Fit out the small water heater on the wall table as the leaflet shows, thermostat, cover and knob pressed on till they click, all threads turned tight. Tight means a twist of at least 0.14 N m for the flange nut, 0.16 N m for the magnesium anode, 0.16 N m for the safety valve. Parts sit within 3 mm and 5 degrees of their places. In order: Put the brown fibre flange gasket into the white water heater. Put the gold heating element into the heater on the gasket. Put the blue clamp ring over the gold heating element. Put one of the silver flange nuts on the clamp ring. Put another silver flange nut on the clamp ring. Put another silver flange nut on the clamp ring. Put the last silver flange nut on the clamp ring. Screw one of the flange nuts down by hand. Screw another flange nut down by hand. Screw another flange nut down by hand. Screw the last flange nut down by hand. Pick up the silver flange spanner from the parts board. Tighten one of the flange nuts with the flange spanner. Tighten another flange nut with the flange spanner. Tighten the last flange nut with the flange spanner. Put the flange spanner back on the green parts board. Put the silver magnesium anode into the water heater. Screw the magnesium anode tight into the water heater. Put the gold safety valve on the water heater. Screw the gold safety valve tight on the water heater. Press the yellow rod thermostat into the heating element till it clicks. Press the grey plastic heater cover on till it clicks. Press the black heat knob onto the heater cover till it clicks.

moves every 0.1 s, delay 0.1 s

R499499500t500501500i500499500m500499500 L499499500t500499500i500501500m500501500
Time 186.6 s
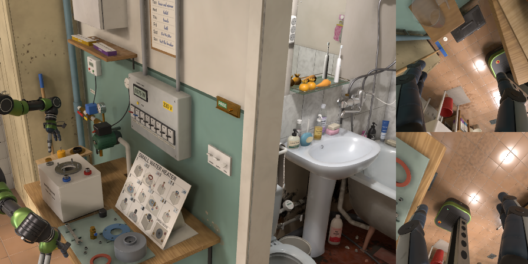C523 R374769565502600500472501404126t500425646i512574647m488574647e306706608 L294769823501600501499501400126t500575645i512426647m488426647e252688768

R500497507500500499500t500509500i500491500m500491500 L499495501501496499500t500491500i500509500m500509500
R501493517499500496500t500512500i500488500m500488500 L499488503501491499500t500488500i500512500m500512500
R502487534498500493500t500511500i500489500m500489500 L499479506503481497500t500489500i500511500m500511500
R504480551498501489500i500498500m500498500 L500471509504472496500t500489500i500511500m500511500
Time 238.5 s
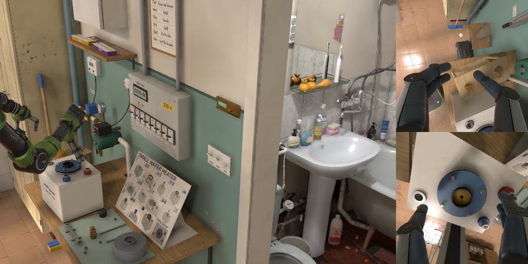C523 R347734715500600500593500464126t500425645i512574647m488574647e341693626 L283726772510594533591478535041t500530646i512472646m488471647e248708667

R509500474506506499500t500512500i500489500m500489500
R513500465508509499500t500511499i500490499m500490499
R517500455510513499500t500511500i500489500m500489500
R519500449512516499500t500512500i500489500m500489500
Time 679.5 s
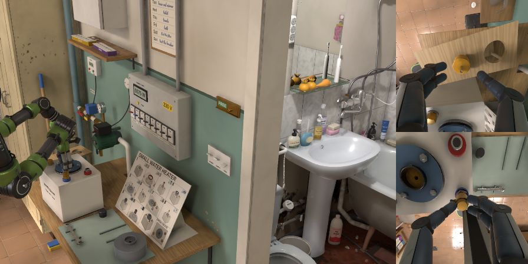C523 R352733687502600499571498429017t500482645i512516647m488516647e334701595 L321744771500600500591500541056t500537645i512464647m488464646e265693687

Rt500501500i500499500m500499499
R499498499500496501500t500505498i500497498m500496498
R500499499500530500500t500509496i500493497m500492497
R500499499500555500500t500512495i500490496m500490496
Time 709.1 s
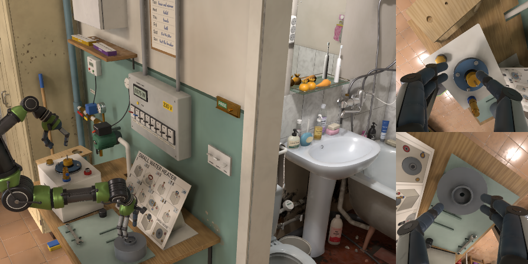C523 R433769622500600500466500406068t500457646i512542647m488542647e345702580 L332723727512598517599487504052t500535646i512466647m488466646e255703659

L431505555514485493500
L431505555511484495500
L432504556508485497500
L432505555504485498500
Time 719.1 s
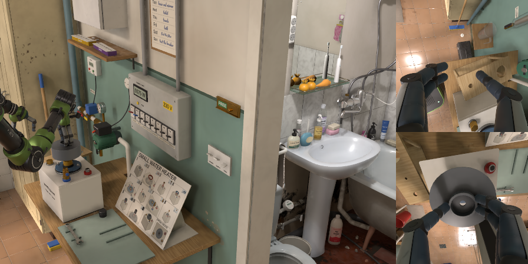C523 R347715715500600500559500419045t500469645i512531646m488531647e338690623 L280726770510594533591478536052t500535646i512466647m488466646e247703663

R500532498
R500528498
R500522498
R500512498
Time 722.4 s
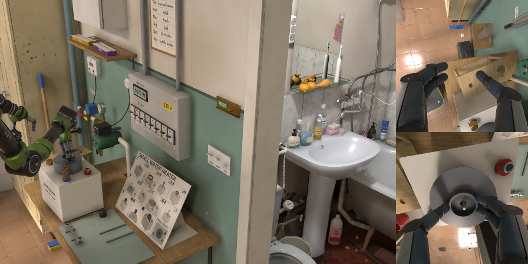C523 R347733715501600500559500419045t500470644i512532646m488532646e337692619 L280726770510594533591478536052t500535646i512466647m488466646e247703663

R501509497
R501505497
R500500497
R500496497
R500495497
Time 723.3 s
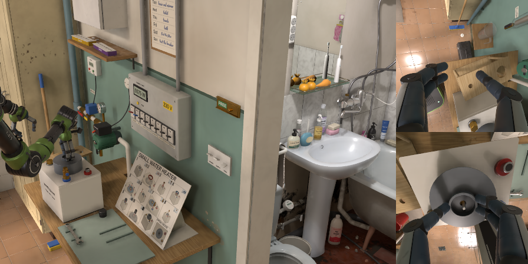C523 R347733715500600499559499419045t500469645i512532646m488531646e337693618 L280726770510594533591478536052t500535646i512466647m488466646e247703663

R500500498t500516496i500487498m500487498
Rt500506499i500496499m500496499
Rt500499500i500501500m500501500
Rt500498500i500502500m500502500
Rt500497500i500503500m500503500
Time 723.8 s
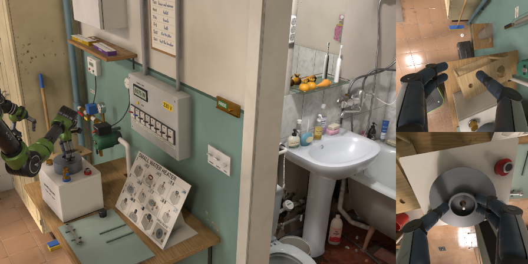C523 R347733715500600500559500419049t500467645i512533646m488533646e337692618 L280726770510594533591478536052t500535646i512466647m488466646e247703663

R500500498t500497500i500504500m500504500
Rt500494500i500507500m500507500
Ri500507500m500507500
Ri500507500m500507500
hold
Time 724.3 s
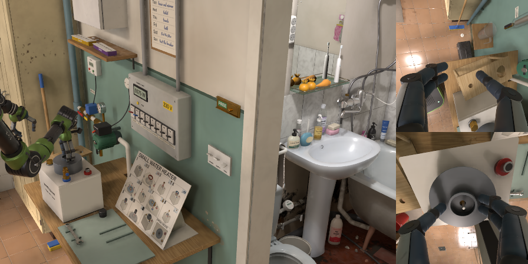C523 R347733715500600500559500419061t500461645i512539646m488539646e337692618 L280726770510594533591478536052t500535646i512466647m488466646e247703663

hold
Ri500502501
Rm500501501
Ri500501501m500500501
Rm500497500
Ri500500501
Rm500496500
R500494498t500505501i500496500m500495500
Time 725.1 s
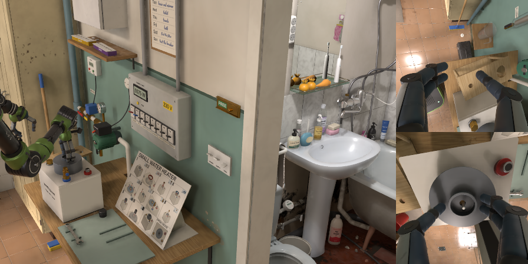C523 R347733715500600500559500419063t500460645i512541647m488540646e337692618 L280726770510594533591478536052t500535646i512466647m488466646e247703663

R500483498i500495499m500495500
R503473496504502500500i500495499m500495500
R509468492509505499500t500502500i500495500m500496500
R521474483514508498500t500503499i500498500
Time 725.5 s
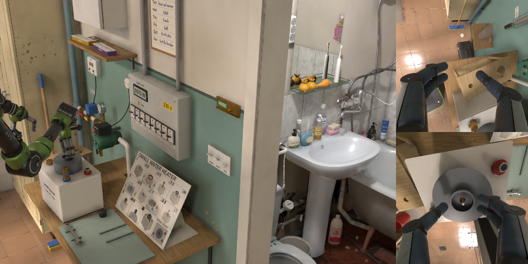C523 R347728715500600502558501419054t500465646i512537646m488535647e337692618 L280726770510594533591478536052t500535646i512466647m488466646e247703663

R536484472517512497500t500510498i500494499m500494499
R551495463519515496500t500501500i500498500m500499500
R561504456519518496500t500498500
R566513453516520496500t500495501
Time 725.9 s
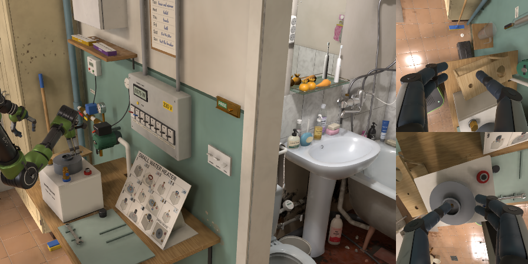C523 R359723707505598520547515413045t500470645i512532646m488531646e337698606 L280726770510594533591478536052t500535646i512466647m488466646e247703663

R567522452512522497500
R563533454508523499500
R557545458504523501500
R546558465499522504500
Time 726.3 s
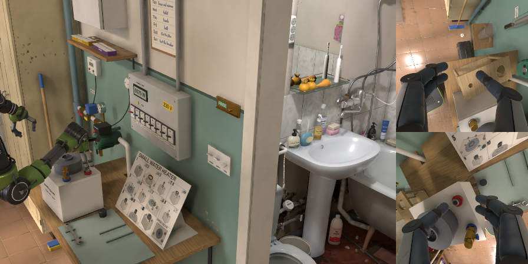C523 R380730693512594531526527407050t500466646i512533647m488532647e335702589 L280726770510594533591478536052t500535646i512466647m488466646e247703663

R534570474495521506500
R521578484491521509500
R511583492487520511500
R503579500485518511500
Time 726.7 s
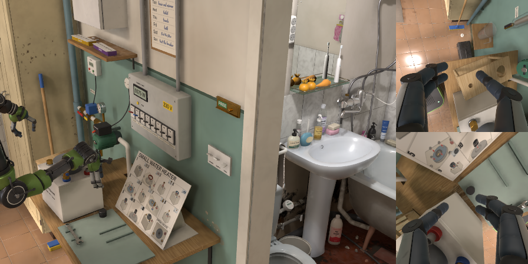C523 R391752685511597522501522403050t500466646i512533647m488532647e334703585 L280726770510594533591478536052t500535646i512466647m488466646e247703663

R497569506485515510500
R494554509487511508500
R493539509490507506500
R495525506493504504500
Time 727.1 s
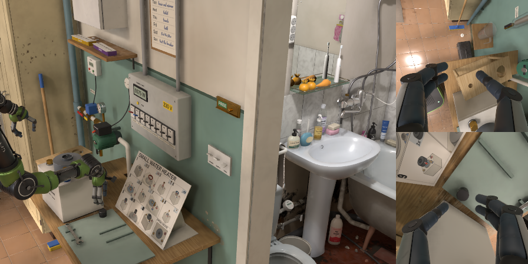C523 R391774687502600505484505401050t500466646i512533647m488532647e340701594 L280726770510594533591478536052t500535646i512466647m488466646e247703663

hold
R499505500
hold
hold
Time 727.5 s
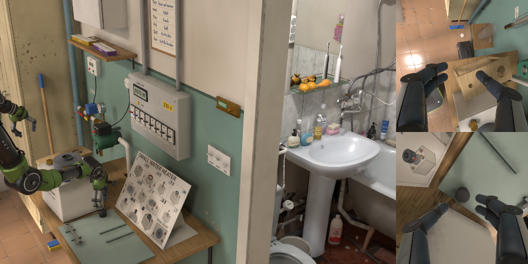C523 R390779688500600500481500402050t500466646i512533647m488532647e343699600 L280726770510594533591478536052t500535646i512466647m488466646e247703663

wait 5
R499500499
hold
hold
hold
R500508499
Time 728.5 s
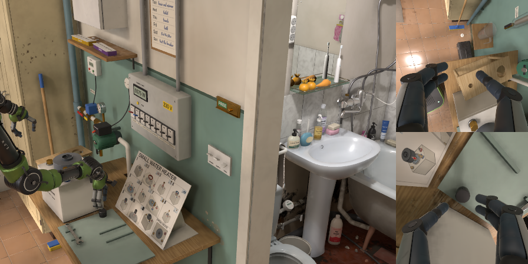C523 R390779688500600500481500402050t500466646i512533647m488532647e343699600 L280726770510594533591478536052t500535646i512466647m488466646e247703663

R501518499
R501525499
R501527499
R500522499500501500500
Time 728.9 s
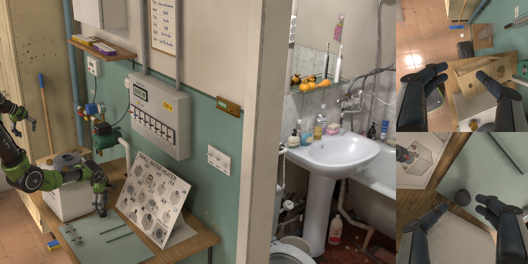C523 R390785688500600500481500402050t500466646i512533647m488532647e344698602 L280726770510594533591478536052t500535646i512466647m488466646e247703663

R500516498
R500509499
hold
hold
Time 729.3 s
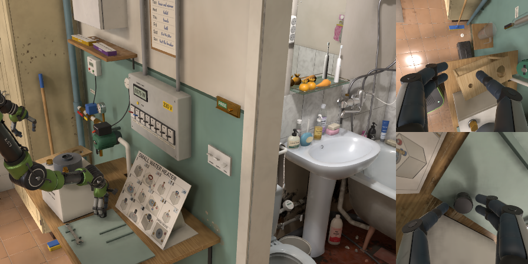C523 R390790688500600500481500402050t500466646i512533647m488532647e346697604 L280726770510594533591478536052t500535646i512466647m488466646e247703663

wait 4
Rt500509500i500492500m500492500
Rt500512500i500488500m500488500
Rt500512500i500488500m500488500
Rt500508500i500489500m500489500
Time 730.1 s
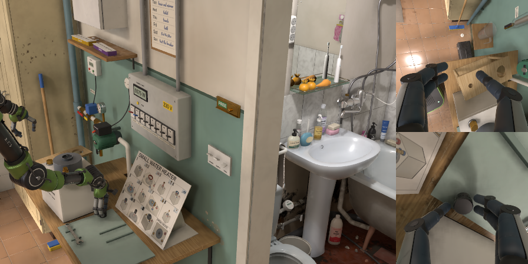C523 R390791688500600500481500402038t500472646i512527647m488527647e346697605 L280726770510594533591478536052t500535646i512466647m488466646e247703663

Rt500506498i500497499m500496499
Rt500514494i500492496m500491496
Rt500522490i500486494m500486494
Ri500485494m500484494
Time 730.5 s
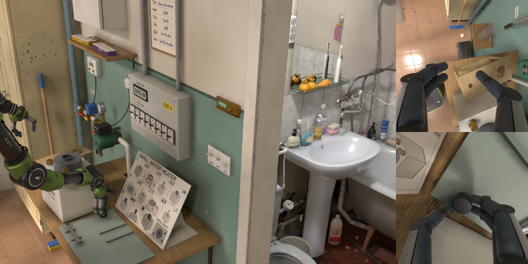C523 R390791688500600500481500402028t500477645i512523647m488522647e346697605 L280726770510594533591478536052t500535646i512466647m488466646e247703663

Rt500519493i500483495m500482494
hold
hold
R499496499
